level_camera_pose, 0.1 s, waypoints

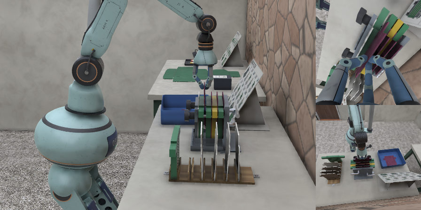R 188 383 1697, 0 100 0, 99 0 -12, 1, tips 0 -10 147, 6 4 146, -6 5 146. Base. Camera 1429, 0 26 96, 100 1 0
R547596674500600500599500488001t500500500i500500500m500500500 B500500500

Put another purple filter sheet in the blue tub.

R547583675499600501599501488000t500510495i490493493m510494494
